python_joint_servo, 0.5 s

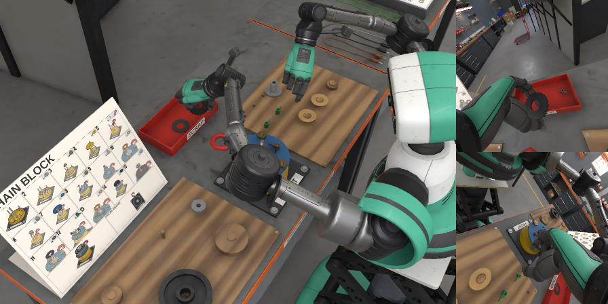R joints 97 54 -67 104 124 -88 -60, 429 -128 1065, 10 4 -99, -40 92 0, 24, tips 16 20 124, 15 74 126, 6 43 74, -10 40 66, -21 39 60. L joints 118 19 -109 76 72 -62 85, 674 25 1008, 11 -18 -98, -96 -27 -6, 59, tips 15 -9 124, 24 -83 125, 6 -83 125, -10 -43 56, -22 -42 51. Torso joints 218. Base. Camera 23 837 2048, 35 -53 -77, -83 -56 0
right.servo_j([1.695, 0.945, -1.165, 1.818, 2.167, -1.534, -1.046])
right.gripper.move(0.024)
right.move_thumb(0.016, 0.020, 0.124)
right.move_index(0.015, 0.074, 0.126)
right.move_middle(0.006, 0.043, 0.074)
right.move_ring(-0.010, 0.040, 0.066)
right.move_little(-0.021, 0.039, 0.060)
left.servo_j([2.060, 0.334, -1.894, 1.329, 1.262, -1.075, 1.479])
left.gripper.move(0.059)
left.move_thumb(0.015, -0.009, 0.124)
left.move_index(0.024, -0.083, 0.125)
left.move_middle(0.006, -0.083, 0.125)
left.move_ring(-0.010, -0.043, 0.056)
left.move_little(-0.022, -0.042, 0.051)
torso.move(0.218)
base.move(0.000, 0.000, 0.000)

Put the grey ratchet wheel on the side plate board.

right.servo_j([1.679, 0.627, -1.192, 1.766, 2.152, -1.520, -1.248])
right.gripper.move(0.023)
right.move_thumb(0.015, 0.020, 0.124)
right.move_index(0.015, 0.073, 0.126)
right.move_middle(0.006, 0.043, 0.075)
left.servo_j([2.223, 0.621, -1.978, 1.728, 1.272, -1.273, 1.481])
left.gripper.move(0.044)
left.move_thumb(0.016, -0.032, 0.122)
left.move_index(0.023, -0.071, 0.125)
left.move_middle(0.006, -0.071, 0.123)
left.move_ring(-0.011, -0.042, 0.057)
left.move_little(-0.021, -0.042, 0.051)
